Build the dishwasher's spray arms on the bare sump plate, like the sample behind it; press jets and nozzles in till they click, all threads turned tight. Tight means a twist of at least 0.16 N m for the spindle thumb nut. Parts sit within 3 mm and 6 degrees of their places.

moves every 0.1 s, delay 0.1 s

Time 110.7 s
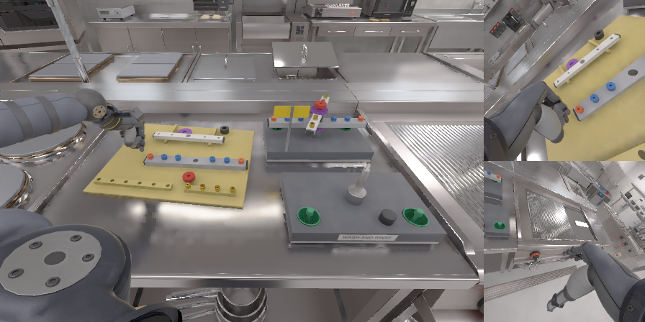C539 R629536250500600500566500575096t515488623i521606624m504606625r487607622l472604602e620533166 L423607398500600500485500401000t521456580i517452625m506456575r490460566l477462559e386544302 E541539

L502503499
L504507498
L503511498
L500514497
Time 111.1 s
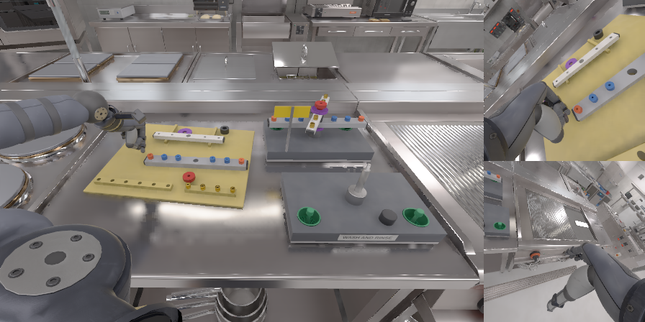C539 R629536250500600500566500575096t515488623i521606624m504606625r487607622l472604602e620533166 L423609397500600500484500401000t521456580i517452625m506456575r490460566l477462559e386544302 E541539

L498516496
L498516496
L499514496
L499517495
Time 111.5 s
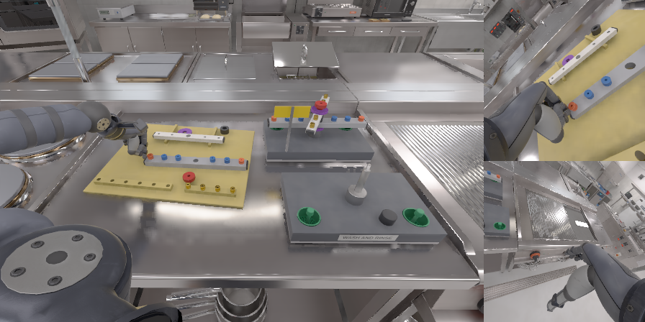C539 R629536250500600500566500575096t515488623i521606624m504606625r487607622l472604602e620533166 L423614397501600502484502401000t521456580i517453624m506456575r490460566l477462559e386543302 E541539

L498518497
L499516498
L500505501
L500492503
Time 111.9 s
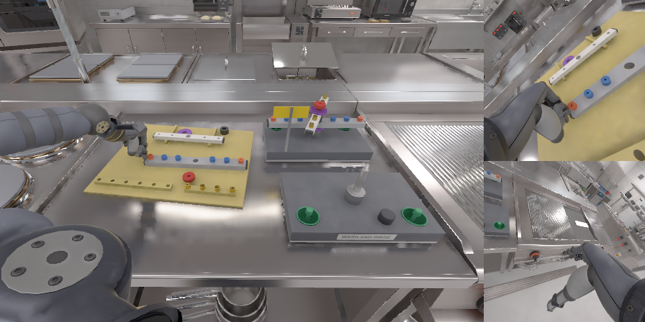C539 R629536250500600500566500575096t515488623i521606624m504606625r487607622l472604602e620533166 L423614397501600503485503401000t521456580i517452625m506456575r490460566l477462559e386543303 E541539

L501484505
L503480503
L514484499
L524490497
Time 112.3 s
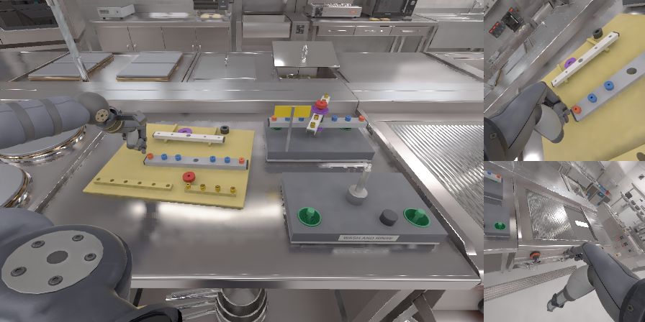C539 R630536250500600500566500575096t515488623i521606624m504606625r487607622l472604602e620533166 L425607397500600500485500401000t521456580i517452625m506456575r490460566l477462559e387543302 E541539

L525501498
L521510499
L512515499
L502517497e501504503
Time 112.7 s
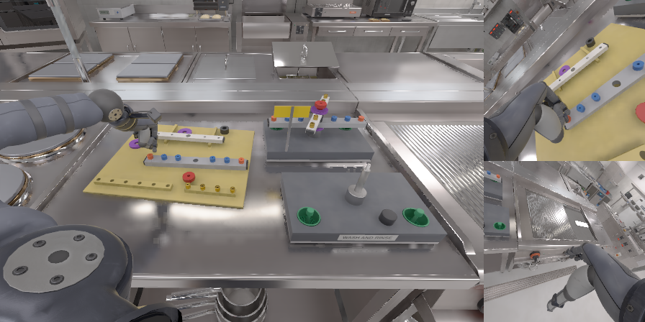C539 R629536250500600500566500575096t515488623i521606624m504606625r487607622l472604602e620533165 L434608396500600500484500401000t521456580i517452625m506456575r490460566l477462559e388543305 E541539

L499517496
L499516496
L499514496
L499517495
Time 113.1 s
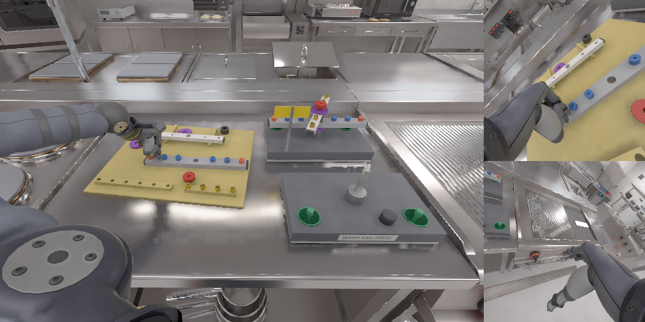C539 R629536250500600500566500575096t515488623i521606624m504606625r487607622l472604602e620533166 L435614396501600501484502401000t521456580i517453624m506456575r490460566l477462559e388544306 E541539

L499518496
L499516498
L500505501i500501500
L501492504
